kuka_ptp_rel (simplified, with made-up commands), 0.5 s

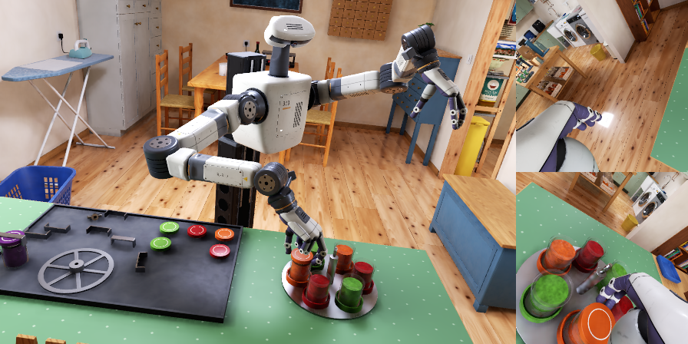R joints 13 77 -12 108 75 -58 5, 510 -419 87, 0 0 -100, 96 28 0, 57, tips 14 10 124, 24 82 125, 6 82 126, -10 43 56, -22 42 51. L joints 110 6 -71 65 68 -98 54, 629 -19 414, 0 0 -100, -100 0 0, 96, tips 15 12 123, 21 -106 124, 4 -106 125, -13 -107 122, -28 -104 102. Torso joints 615. Base. Camera 920 -1146 684, -57 71 -42, 75 65 9

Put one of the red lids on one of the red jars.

R: PTP_REL {A1 1.77, A2 1.29, A3 0.96, A4 0.76, A5 1.90, A6 -2.26, A7 0.37}
R: GRIP(67.4)
R: SET_thumb({thumb_x 1.1, thumb_y -2.0, thumb_z -0.1})
R: SET_index({index_x -0.8, index_y 4.6, index_z 0.0})
R: SET_middle({middle_x 0.1, middle_y 3.5, middle_z 0.0})
R: SET_ring({ring_x 0.2, ring_y -3.0, ring_z 8.2})
R: SET_little({little_x -0.1, little_y -2.6, little_z 5.4})
L: PTP_REL {A1 -0.01, A2 0.10, A3 0.02, A4 0.18, A5 0.02, A6 -0.03, A7 0.07}
